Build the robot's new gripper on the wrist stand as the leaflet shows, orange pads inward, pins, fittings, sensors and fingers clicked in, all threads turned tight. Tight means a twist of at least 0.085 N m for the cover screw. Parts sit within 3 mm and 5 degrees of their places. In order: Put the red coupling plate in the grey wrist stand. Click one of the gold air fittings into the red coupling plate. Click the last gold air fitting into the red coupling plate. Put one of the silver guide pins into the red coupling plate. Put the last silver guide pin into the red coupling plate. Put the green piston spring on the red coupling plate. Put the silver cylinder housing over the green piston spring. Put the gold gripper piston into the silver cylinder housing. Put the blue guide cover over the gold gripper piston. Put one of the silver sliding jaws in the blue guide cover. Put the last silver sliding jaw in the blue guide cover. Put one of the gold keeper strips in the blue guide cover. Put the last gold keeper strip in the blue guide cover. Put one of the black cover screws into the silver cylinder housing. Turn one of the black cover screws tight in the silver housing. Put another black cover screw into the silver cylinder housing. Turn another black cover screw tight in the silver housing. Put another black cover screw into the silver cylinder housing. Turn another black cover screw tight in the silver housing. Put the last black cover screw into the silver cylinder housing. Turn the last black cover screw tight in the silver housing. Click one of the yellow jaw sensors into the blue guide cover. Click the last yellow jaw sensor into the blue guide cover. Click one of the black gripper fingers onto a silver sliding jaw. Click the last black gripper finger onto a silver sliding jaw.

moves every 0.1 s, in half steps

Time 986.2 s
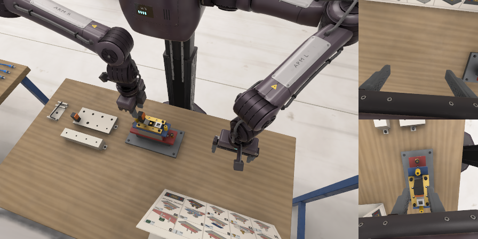C560 R458664352500600500532500595034e394567379 L541676312500600500405500531110e592577357

R418498524e438494542
R402508526500500500503e428500553
R397516528e429506560
R397520528e434510564
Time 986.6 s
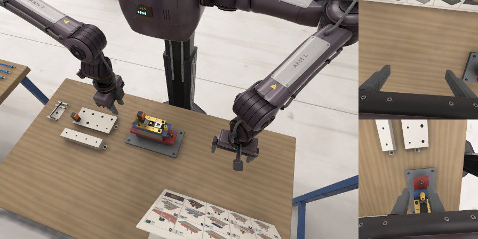C560 R437665356500600500532500595034e379566391 L541676312500600500405500531110e592577357

R399520527e440512567
R401522528e445512569
R401528528e451516569
R401530528e458518569
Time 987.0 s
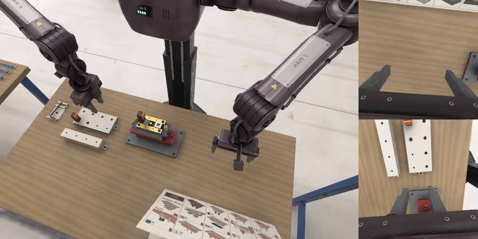C560 R415671362500600500532500595037e366569407 L541676312500600500405500531110e592577357

R402532526e466524566
R404536525500498500500e467538569
R406542526e472548566
R408546526e478542560
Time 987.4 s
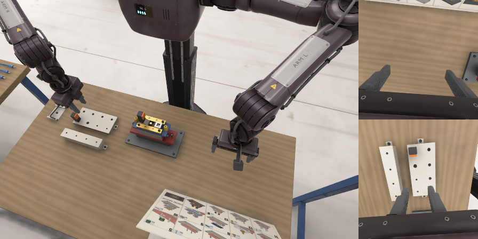C560 R393679367501600500531500595037e358577423 L541675312500600500405500531110e592577357

R416552523e486538546
R428558519e493538529
R454554514e496528509
R478540506
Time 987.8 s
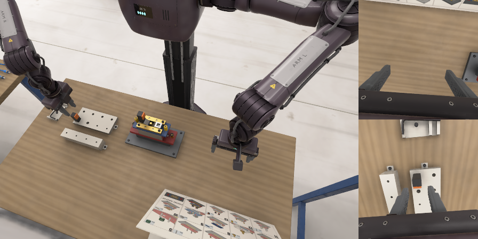C560 R378691371500600500531500595037e356585431 L541675312500600500405500531110e592577357

R493520502
R501506503
hold
hold
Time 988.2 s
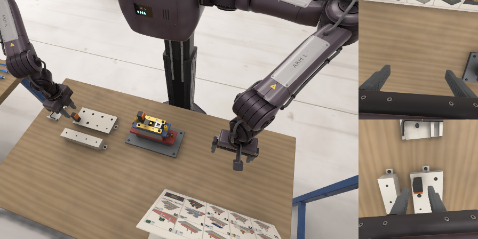C560 R377694371500600500531500595037e356586431 L541676312500600500405500531110e592577357

hold
R499498502
R500496500
hold
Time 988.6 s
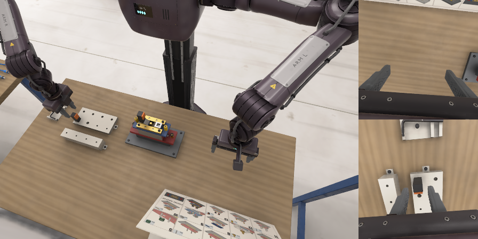C560 R377694371500600500531500595037e356586431 L541675312500600500405500531110e592577357

R502498501
hold
hold
R501516503
R502532501
